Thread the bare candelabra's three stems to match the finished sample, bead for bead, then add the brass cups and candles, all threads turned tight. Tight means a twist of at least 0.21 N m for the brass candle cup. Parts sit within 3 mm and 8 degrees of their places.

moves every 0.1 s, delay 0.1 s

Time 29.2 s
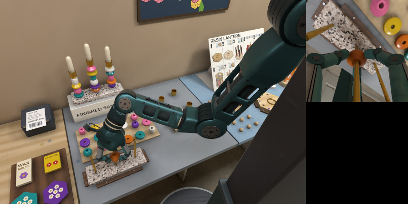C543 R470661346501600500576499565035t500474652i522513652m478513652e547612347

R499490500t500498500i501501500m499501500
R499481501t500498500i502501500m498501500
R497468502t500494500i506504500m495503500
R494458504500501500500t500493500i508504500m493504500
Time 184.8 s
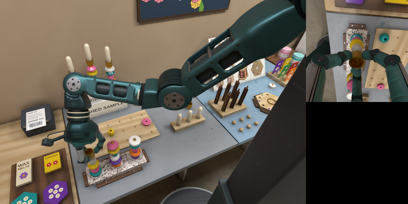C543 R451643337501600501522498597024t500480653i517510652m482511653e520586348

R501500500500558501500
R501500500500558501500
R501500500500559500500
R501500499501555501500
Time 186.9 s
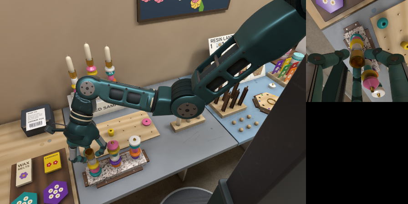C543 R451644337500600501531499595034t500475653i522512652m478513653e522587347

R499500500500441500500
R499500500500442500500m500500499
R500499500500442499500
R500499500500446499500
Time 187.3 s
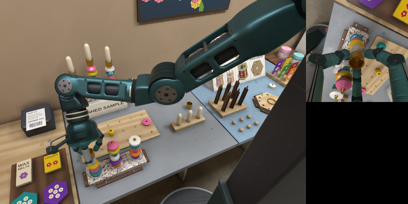C543 R451644337499600501449499586034t500475653i522513652m478513652e507574347

R501499499500465499500
R501499499
R501500500500498500500
hold
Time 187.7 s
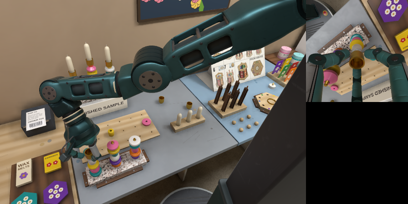C543 R451643337499600501425499566034t500475653i522513652m478513652e501566346

hold
R500500500500502500500t500504499i498499500m502499500
R500500500500504500500t500506499i497498500m504498500
R500500500500507500500
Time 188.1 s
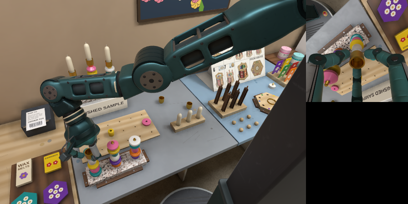C543 R451643337499600500426499568030t500478652i521512652m479512652e502567346

R500500501500513500500t500502500i496498500m504498500
R499500501500530500500t500499500i496498500m499500500
R499500501500548500500t500501500i499500500m501499500
R500501500500557500500t500507497i495497497m506496497
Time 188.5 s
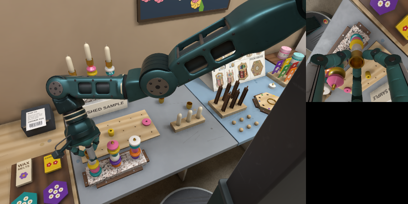C543 R451643337500600501460499592028t500477653i518510653m480512653e509575348

R501501500500558500500t500512495i491495495m513492494
R501500500500558501500t500514494i487492493m516490492
R501500500500559501500m515491492
R501500499500558500500i488493494
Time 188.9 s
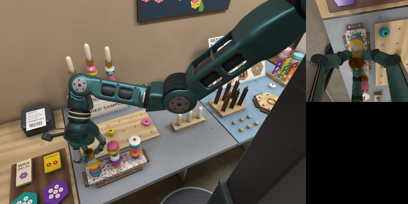C543 R451644337501600501552499585025t500479652i517510651m481511652e524588347

R501500499500558500500
R501500499500558501500m514491493
R501499499500555501500
R500499499500535501500
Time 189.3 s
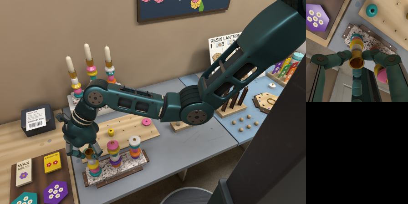C543 R451644337501600499597500523025t500479652i517510652m482511652e533594343

hold
R500499499501502500500i488492494m514490493
Ri488492494m514490493
Ri488492494m514490493
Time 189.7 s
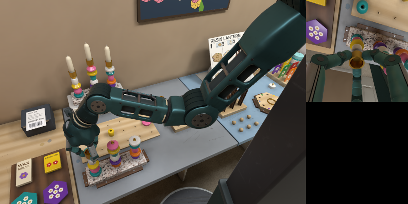C543 R451644337500600500598500518025t500479652i517510652m481511652e534594342

Rt500510496i491494496m511493495
R500499499500498499500t500503499i497498499m504497499
R500499499500496499500t500499500i501500500m499500500
R500500499500493500500t500499500m499501500
R500500499500487500500t500498499i501501499m498501499
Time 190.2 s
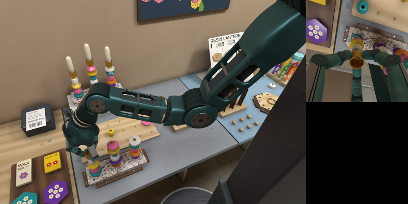C543 R451643337501600500598499522028t500478653i519511652m481511653e534594342

R501500500501470499500
R500500500501452499500i500500499
R500500501500443500500t500499500
R499500501499441500500
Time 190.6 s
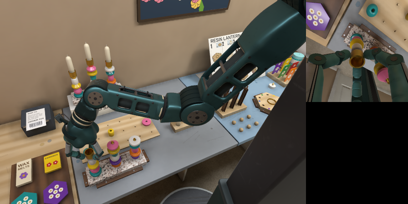C543 R452644337501600502575498567031t500476652i520512652m479512652e528591346

R499500500499442500500
R499499500499442500500
R500499500500442500500
R500499500500441500500i500500501
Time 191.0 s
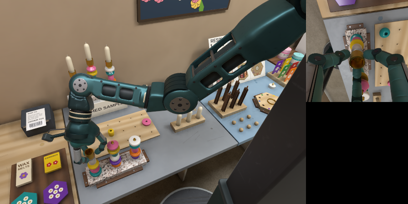C543 R451644337500600501499499600031t500476652i520512651m479512652e515582348

R500500500500441499500i501501501
R499499500500446499500
R500499499500466499500
R501499499500487499500
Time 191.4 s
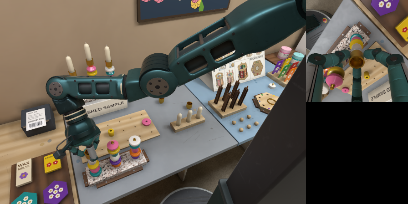C543 R451643337499600501426499568032t500476652i521512652m479512652e502566346

hold
R501499500500500500500
hold
R500501500
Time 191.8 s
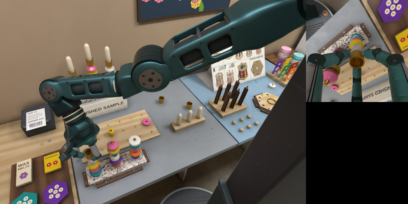C543 R451643337500600501425499566032t500476652i521512652m479512652e501566346

hold
hold
R500500500500502500500t500502500i498499500m501499500
R500500500500504500500t500504500i496498500m503498500
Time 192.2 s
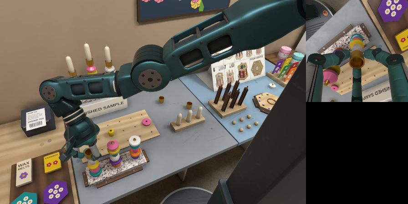C543 R451643337500600501425499567031t500476652i521512652m479512652e501565346

R501500500500507500500
R500500501500513501500t500504500i496498500m503498500
R500500501500530501500t500501499i497498498m502499499
R500500501500547500500t500506498i492495496m508496497
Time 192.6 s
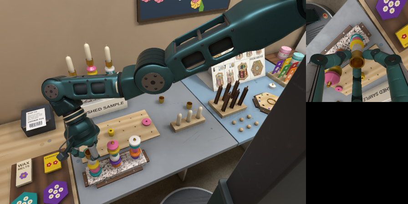C543 R451643337499600501436499577027t500478653i518511653m480511652e506572347

R500500500500557500500t500511495i487492493m513492493
R500500500500559500500t500512495i486492493m514492493
R501500500500558501500i486492493
R501500500500558501500
